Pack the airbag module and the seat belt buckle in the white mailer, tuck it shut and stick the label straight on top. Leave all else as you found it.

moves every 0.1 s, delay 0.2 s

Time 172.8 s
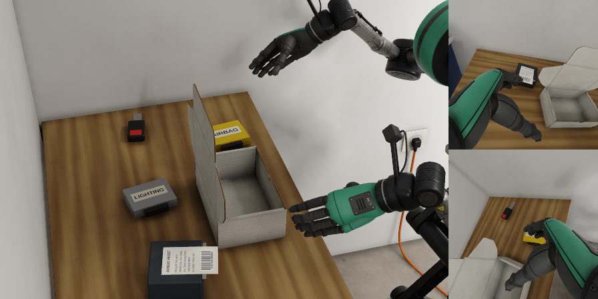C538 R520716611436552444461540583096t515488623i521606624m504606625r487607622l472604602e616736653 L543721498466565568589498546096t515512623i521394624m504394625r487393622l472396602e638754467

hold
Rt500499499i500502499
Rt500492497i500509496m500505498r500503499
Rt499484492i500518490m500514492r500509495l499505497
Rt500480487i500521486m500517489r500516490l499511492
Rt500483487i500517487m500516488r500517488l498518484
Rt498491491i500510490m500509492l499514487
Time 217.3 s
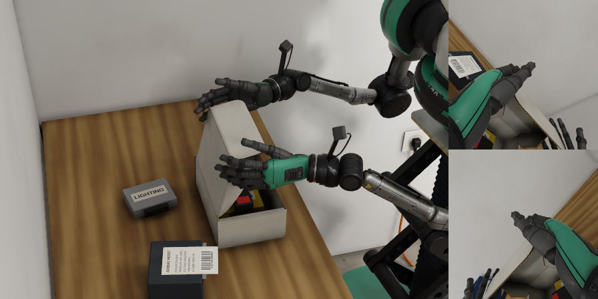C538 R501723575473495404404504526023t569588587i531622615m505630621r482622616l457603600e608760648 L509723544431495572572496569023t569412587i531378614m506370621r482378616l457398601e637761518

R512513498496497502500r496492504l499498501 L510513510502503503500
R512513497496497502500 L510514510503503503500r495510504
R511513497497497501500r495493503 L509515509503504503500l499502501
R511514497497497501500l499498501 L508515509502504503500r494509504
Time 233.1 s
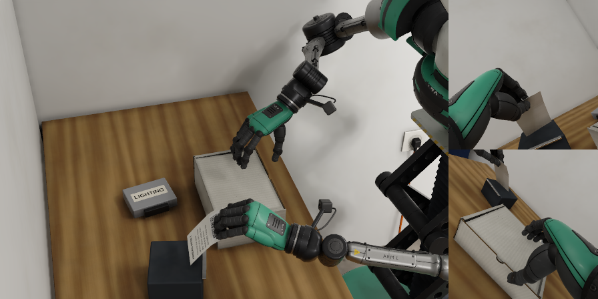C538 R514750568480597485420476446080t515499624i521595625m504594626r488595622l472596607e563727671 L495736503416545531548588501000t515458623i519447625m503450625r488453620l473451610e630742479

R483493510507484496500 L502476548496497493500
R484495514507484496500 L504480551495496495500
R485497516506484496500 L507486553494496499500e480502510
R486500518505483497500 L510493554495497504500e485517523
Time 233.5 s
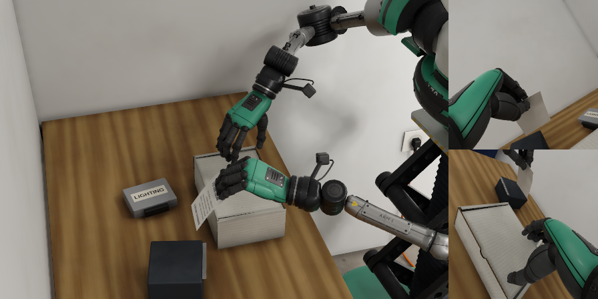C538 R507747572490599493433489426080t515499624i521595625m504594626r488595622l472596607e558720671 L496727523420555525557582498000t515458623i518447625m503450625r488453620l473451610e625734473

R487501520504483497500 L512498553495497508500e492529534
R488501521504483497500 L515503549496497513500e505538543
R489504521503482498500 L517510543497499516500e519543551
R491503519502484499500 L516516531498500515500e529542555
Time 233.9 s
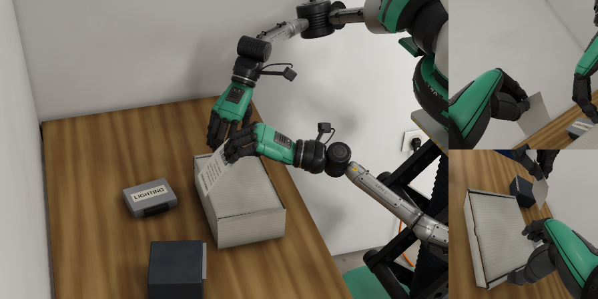C538 R501747580497600499454498411080t515499624i521595625m504594626r488595622l472596607e557716672 L501725545415551516550586494000t515458623i518447625m503450625r488453620l473451610e618740482

R493503516501488499500 L513522519499500512500e532533549
R494503514501490499500 L511526513499500509500t499477489i501518492e525519531
R494503514501489499500 L511529511500501504500e517508513
R493504516501487499500 L510532508502501497500
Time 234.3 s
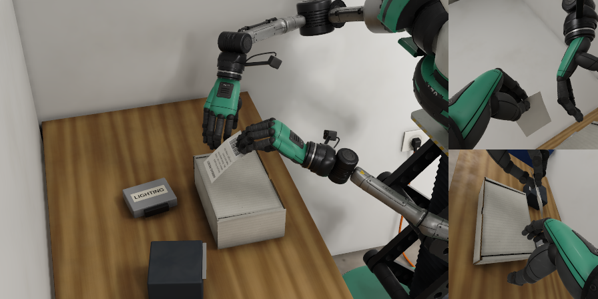C538 R497748588499600501474501404080t515499624i521595625m504594626r488595622l472596607e557714673 L507731557407533514532594493000t515458623i518447625m503450625r488453620l473451610e629756503

R494504515502488499500 L508531503503500491500i498514493m502510494
R496503511501491499500 L506528501503500488500
R498501506 L504521501504500487500
R499500502501499500500 L503516501504500485500i501517492
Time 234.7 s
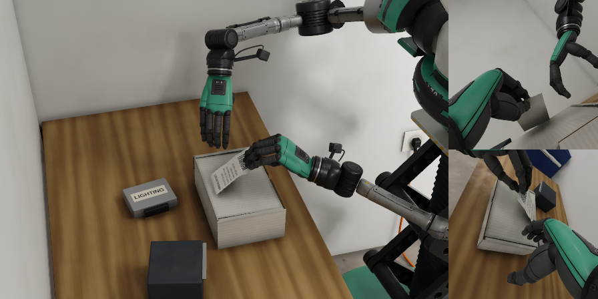C538 R495750595500600503491503400080t515499624i521595625m504594626r488595622l472596607e556714672 L511745560409539515538592495000t515458623i520448625m503449625r488453620l473451610e636759508

L502512501504500483500
R500500499500500500500 L501508500504500483500i502518491
L500505500504501486500
L500503500502501491500
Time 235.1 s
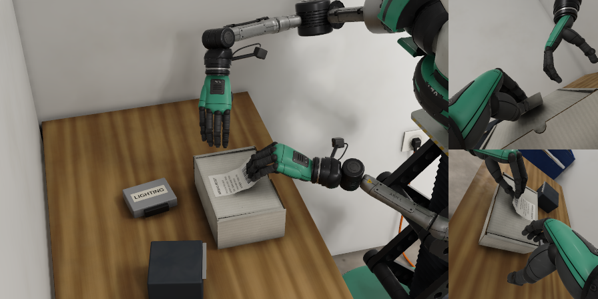C538 R495750596500600503493503400080t515499624i521595625m504594626r488595622l472596607e556714671 L512752560420557518558581501000t513458623i517447624m503450625r488453620l473451610e635758505

L501501501501500495500t500477489i500516492
hold
Li499515493
Li497512495
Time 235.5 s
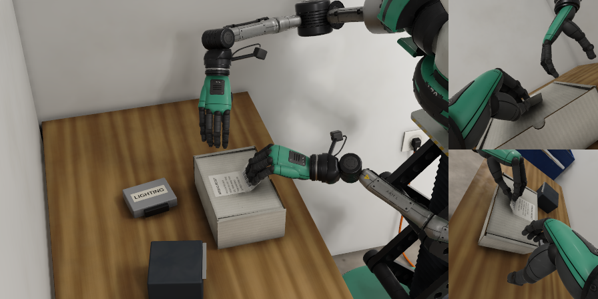C538 R495750595500600503494503400080t515499624i521595625m504594626r488595622l472596607e556714671 L513754560428566520568574503000t515458623i522448625m503450625r488453620l473451610e631755499

Lt499475488i495510496
Lt500474488i493508497
Rt510507501i500506499m500502500 Lt501475488i496512495
Rt540529497i501516496m500515500r499507499l500501499 Li498515493
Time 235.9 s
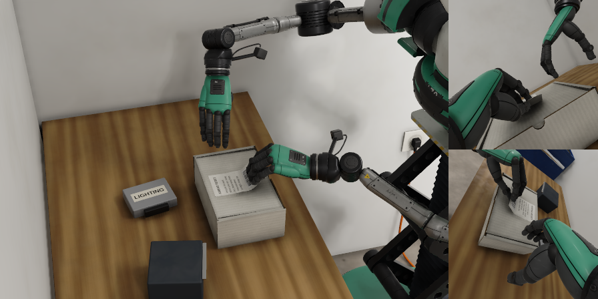C538 R495750596500600503493503400080t515499624i521595625m504594626r488595622l472596607e556714671 L513754561428566521568574503000t514459623i523448625m503450625r488453620l473451610e631755499

Rt557556482i503536483m500534495r498522495l497505497
Rt546576463i505541474m500544487r496539485l492517489
Rt505580453i504530478m501543478r496535484l490523483 Li495513493
Rt486554465i502514488r497527482l491521482
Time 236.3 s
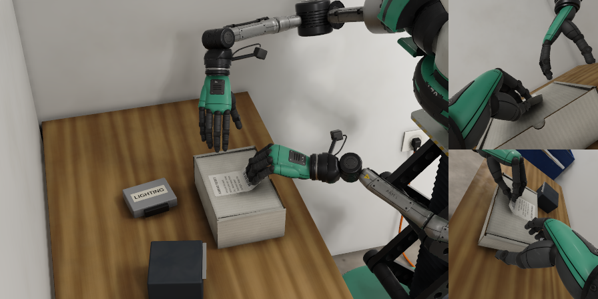C538 R495750596500600503493503400069t564535618i523620616m504618624r486609619l471598605e556714671 L513754560428566521568574503000t515459624i525448625m503450625r488453620l473451610e630755499

Ri501505495m500513488
Rt489508496i501503497r499507492 Lt503476489i499516493m502511494
Rt494504499m500502497
R501502497i500501499m500501499
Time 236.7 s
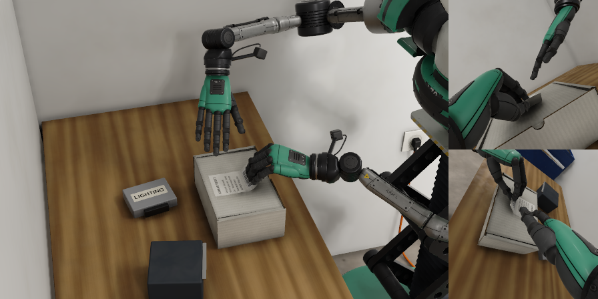C538 R495750596500600503493503400031t560601576i526642598m504652604r483643600l460622586e556714671 L513754561428566521568574503000t513458623i519448624m503450625r488453620l473451610e630755499

R502506493
R503512488t501499500
R504516484t501500499
R505519484t500500499r500500501
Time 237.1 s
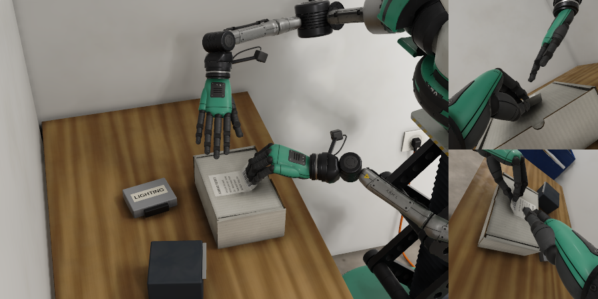C538 R495752594500600503493503400030t555604575i527644597m504654602r482644597l460623585e556715671 L513754561428566521568574503000t513458623i519448625m502450625r488453620l473451610e630755499

R504518486m500500499
R502516491
R501513496m500500499
R501511499
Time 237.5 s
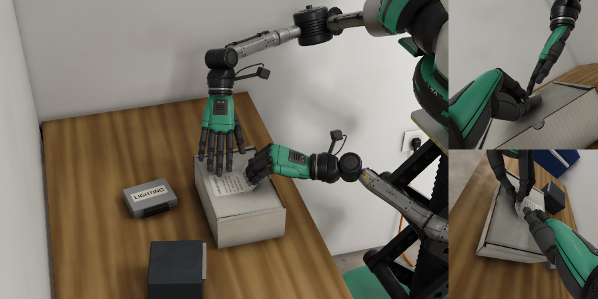C538 R496760587500600503493503400029t555604574i527644597m504653602r482645598l460623585e555719667 L513754561428566521568574503000t514458623i519448625m502450625r488453620l473451610e630755499

R501508500m500500501
R501506500m500499502
R500504500
Rm500498503
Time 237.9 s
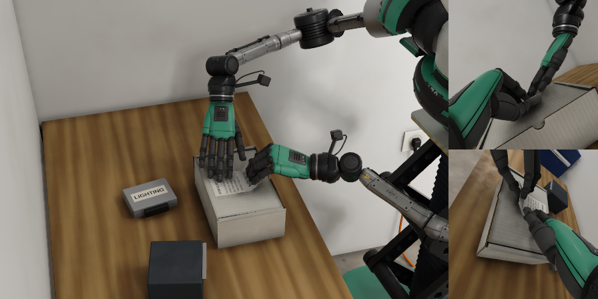C538 R496763587500600502493502400031t555604574i527644597m504656599r482645597l460623585e556720667 L513754560428566520568574503000t513459623i519448625m502450625r488453620l473451610e630755499

Rm500497503
hold
R501496500m500497504
R501489500m500494506
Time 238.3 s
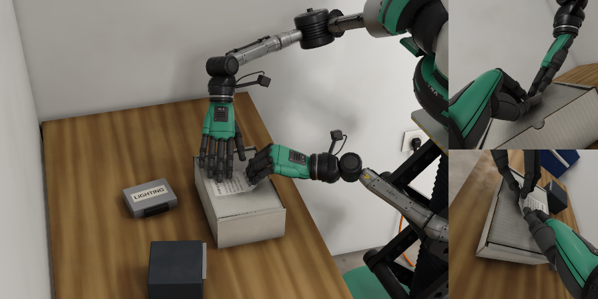C538 R496764587500600501493501400031t555604574i527644597m504656598r482645597l460623585e556721667 L513754560428566521568574503000t514459623i519448625m502450625r488453620l473451610e630755499

R503486501m500494507
R506486503m500498502
R511493506m500502498
R515500508e507494514
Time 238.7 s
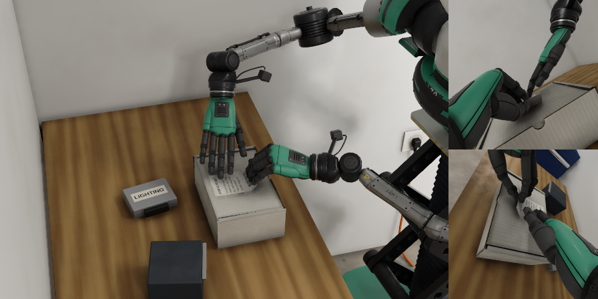C538 R497760587500600503494503400028t555604574i527644597m504651605r482645598l460623585e555719667 L513754560428566521568574503000t514459623i519448625m502450625r488453620l473451610e630755499

R513507507
R508511504m500501499
R504513501
R501512500
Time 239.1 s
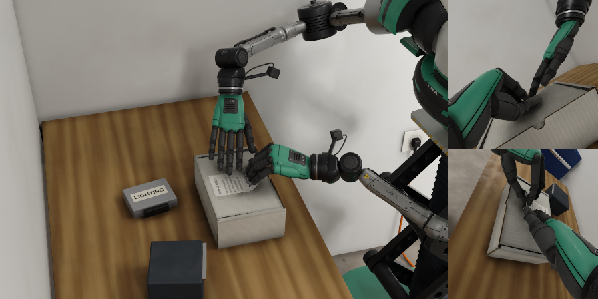C538 R502761590500600503493503400029t555604574i527644597m504653603r482645598l460623585e558717673 L513754560428566521568574503000t514459623i519448625m502450625r488453620l473451610e630755499

R500509500 Li500516492
hold
Rm500496504
R501504500m500496505
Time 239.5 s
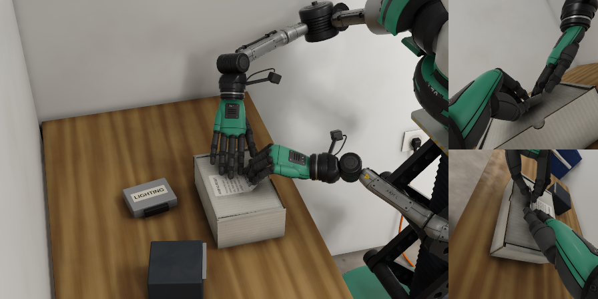C538 R503764590500600501493501400031t555604574i527644596m504656598r482645598l460623585e559719673 L513754560428566520568574503000t514459624i522448625m502450625r488453620l473451610e630755499

Rm500495506 Lt502479490i496513494
Ri500499501m500496505r500500499 Lt501491497i498505498m501504498
Rm500494507 Lt500501500i501500500m500499500
Li503499500m500499500r500499500l500499500
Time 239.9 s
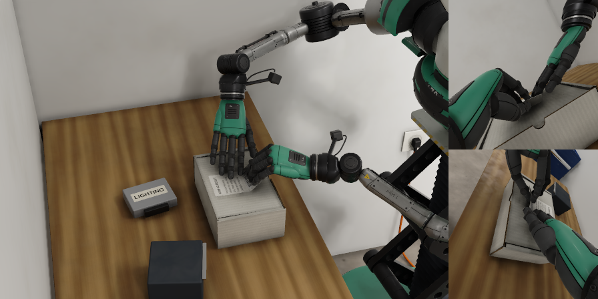C538 R503764590500600501493501400031t555604574i527644596m504656599r482645598l460623585e560719674 L513754560428566520568574503000t514459624i521449625m502450625r488453620l473451610e631755499

Rm500493508 Lt501502500i501498500m500498500r500497500l500497500
Rm500493508r500500501 Lt501502500i501497500m500497500r500497500l500496500
Lt501504500i501495500m499495500r500496500l500495500
Rm500492509 Lt501509500i500491500m500490500r500491501l500488500
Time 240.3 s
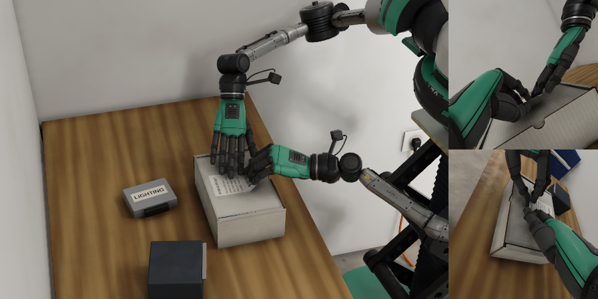C538 R503764590500600500493500400031t555604574i527643597m504656599r482645597l460623585e560719674 L513754560428566521568574503000t514462624i523447625m502449625r488452619l473449610e631755499

Lt502510500i499492501m501492501l500491500
Rm500491510 Lt502509500i498494501m501492501
Li498498500m501496500r499494501l500495500
Rm500491510 Lm501498500r499494501
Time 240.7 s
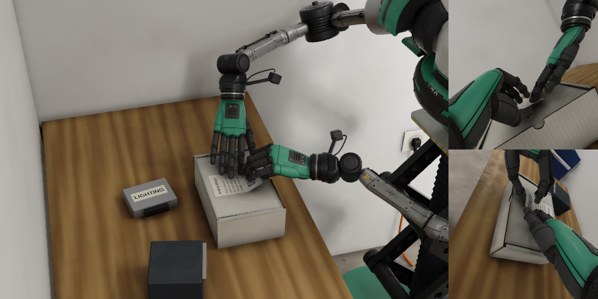C538 R503764590500600500493500400030t555604574i527643597m504655600r482645598l460623585e560719674 L513754560428566520568574503018t514471624i523438625m502439625r488443620l473438610e630755499

Rm500490510
Rm500490510 L501499500m501500500
Rm500490510 Lt501500500r500499500
Rm500490511 L501498500t501499500
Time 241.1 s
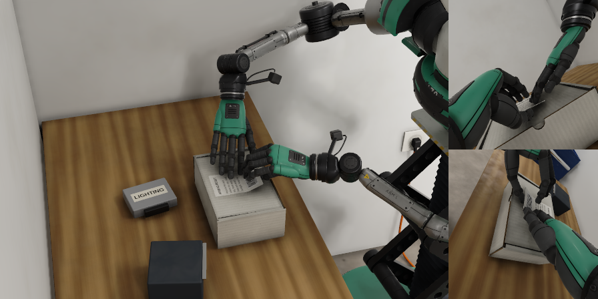C538 R503764590499600500493500400030t555604574i527643597m504654600r482645598l460623585e560719674 L512754560427566520568574503023t515474624i521437625m503437625r487437621l473434610e630755499

Lt501498500
hold
Lt501498500
Rm501490510 L501500499t500497500
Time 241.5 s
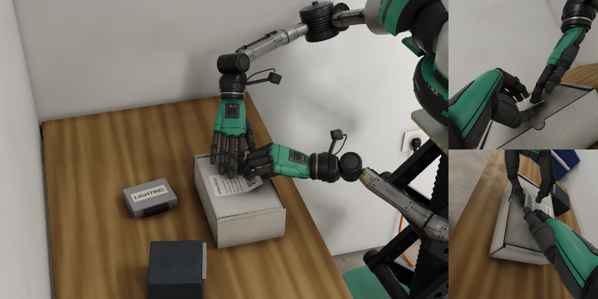C538 R503764590499600500493500400030t555604574i527643597m504654601r482645598l460623585e560719674 L513753560427566521568574503021t515473624i521437625m504437625r487437621l473434610e630755499

L503500500t499497500
L505498500
Rm501489511 L508497500
L511493495e505496488
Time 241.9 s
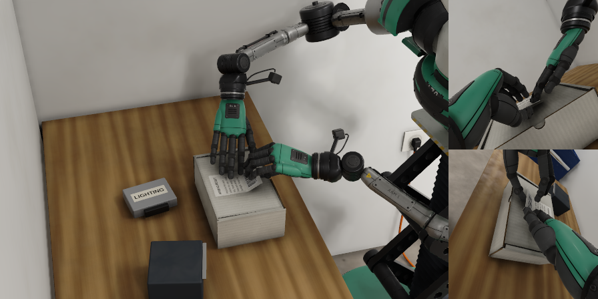C538 R503764589499600500493500400030t555604574i527643597m504654601r482645598l460623585e560719674 L514753561428566521568574503018t515470624i521437625m504437625r487436621l473434610e631755499

L513488488e507493481
L514483482500501500500
L516480478
Rm501489511 L513482481500501499500
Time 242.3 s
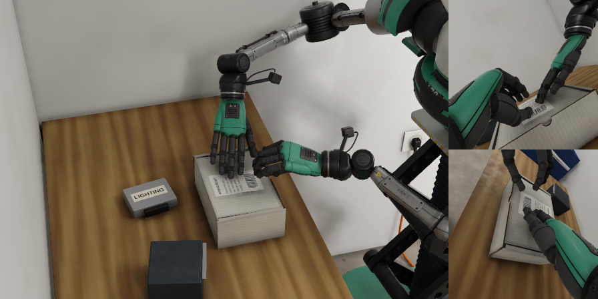C538 R503764589499600500493500400030t555604574i527643597m504654601r482645598l460623585e560719674 L519749557428566521568574502018t515470624i521437625m504437625r487436621l473434610e634754495

L509488488
L504494494
hold
Rm501488511
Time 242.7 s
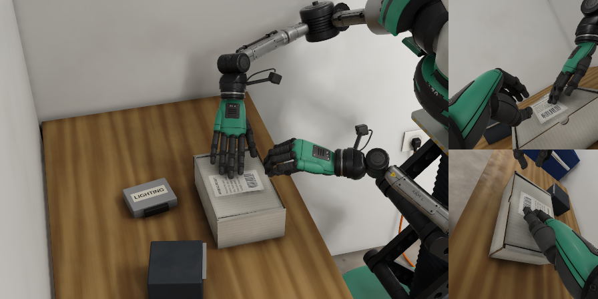C538 R503764589499600500493500400030t555604574i527643597m504654601r482645598l460623585e560719674 L524742550428566522568573501018t515470624i521437625m504437625r487436621l473434610e637749485

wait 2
Rm501488512
R500502502 L499499500t500505500i500494500m500495500r500495500l500495500
R500495502 L500498498t500511500i500489500m500489500r500489500l500490500
R502489501 L502495495t500515500i500484500m500486500r500486500l500487500
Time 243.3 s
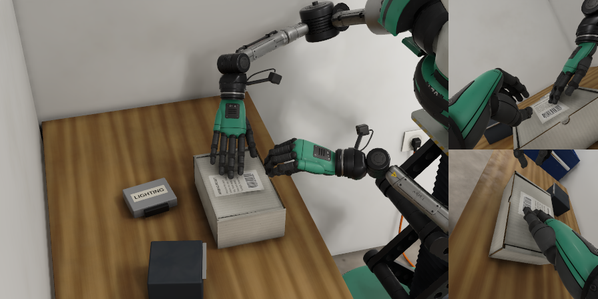C538 R503763589499600500493500400029t555604574i527643597m504653602r482645598l460623585e560719674 L524742550428566522568573502018t515470624i521437625m504437625r487436621l473434610e638749485

R508487500 L504491491t500514500i500486500m500486500r500486500l500486499
R516490499m500492506 L506488487
R525497497m500505495 L507485482t500505500r500495500
R528504497m499509492 L507484480l500498500
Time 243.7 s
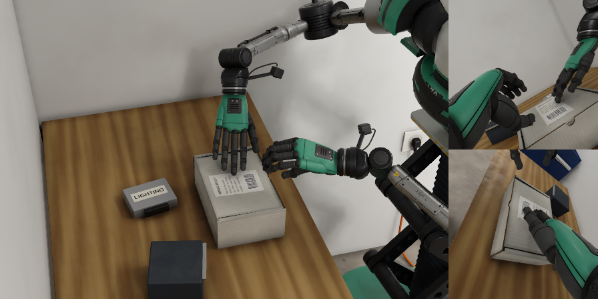C538 R505759589500600502493502400024t555604574i527643597m505642613r482645598l460623585e559717674 L525740547428566522568573502049t515485624i521421625m504421625r487421621l473419609e638748483

R520509498m499511490 L506486481
R510512499m499507493 L505489485
R504513499m500504496 L503493490e504489489
R501510500 L502496494
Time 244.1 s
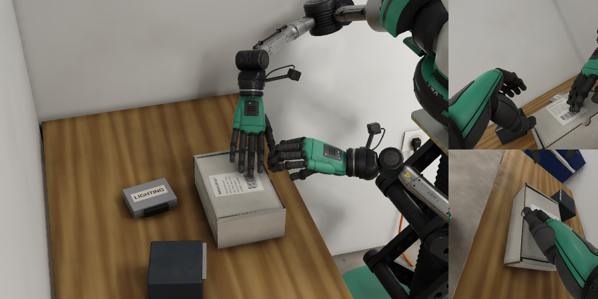C538 R515761588500600503493503400028t555604574i527643597m504650605r482645598l460623585e563716678 L528733539428566522568573501055t515488624i521419625m504418625r487418621l473416609e642742475

R501507500
Rm500498502 L500500499
R500503500m500497503
Rm501497503
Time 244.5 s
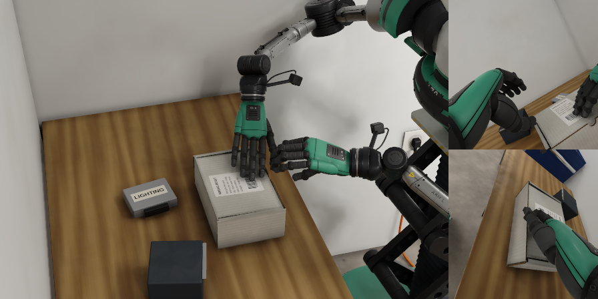C538 R515764588500600502493502400031t555604574i527643597m504656599r482645597l460623585e564717679 L529732537428566522568573501055t515488624i521419625m504418625r487418621l473416609e643738472

Rm501496504
Rm501497504
R500497500
R500491500
R499481501502498499500m501496505
R498471504502497497500m500498502
